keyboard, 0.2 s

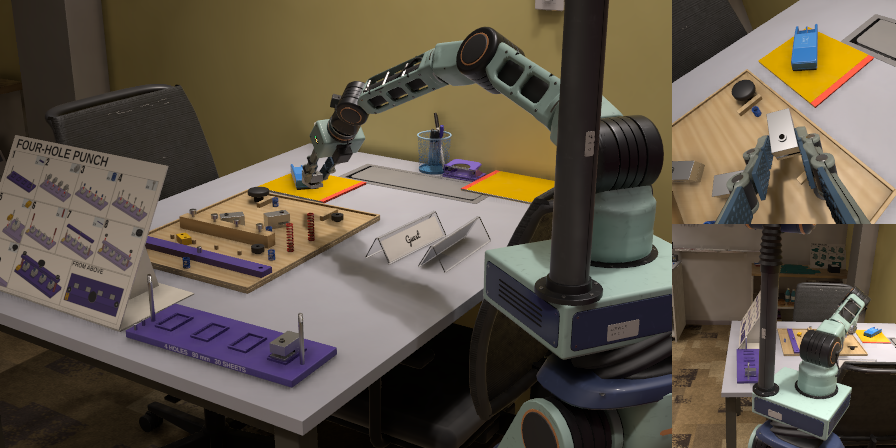R -56 645 2118, -31 70 64, 90 0 43, 29. Base. Camera 762, -1 34 94, 100 2 0

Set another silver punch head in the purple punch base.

> r8 x10
